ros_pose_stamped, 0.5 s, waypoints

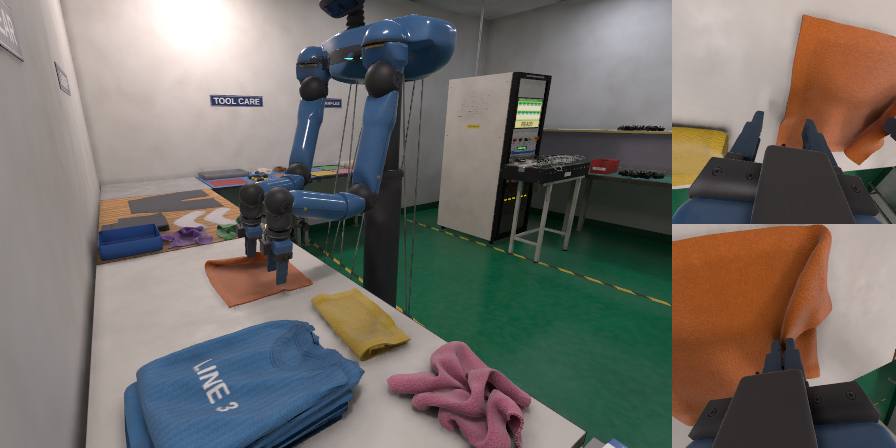R 473 11 846, -1 -30 -95, -5 -95 30, 8. L 477 241 859, 0 -21 -98, -3 -98 21, 56. Base. Camera 819 1080 1278, -52 -80 -29, -84 55 -1
right_pose: {position: {x: 0.4734, y: 0.0108, z: 0.8459}, orientation: {x: 0.988, y: -0.024, z: -0.002, w: 0.151}}
right_gripper: {position: 0.0078}
left_pose: {position: {x: 0.4773, y: 0.2411, z: 0.8593}, orientation: {x: 0.994, y: -0.013, z: 0.000, w: 0.106}}
left_gripper: {position: 0.0565}
base: {forward: 0.0000, left: 0.0000, turn_left: 0.000}

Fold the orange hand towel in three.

right_pose: {position: {x: 0.4739, y: 0.0250, z: 0.8151}, orientation: {x: 0.985, y: -0.023, z: 0.002, w: 0.169}}
right_gripper: {position: 0.0069}
left_pose: {position: {x: 0.4771, y: 0.2410, z: 0.8592}, orientation: {x: 0.994, y: -0.013, z: 0.001, w: 0.106}}
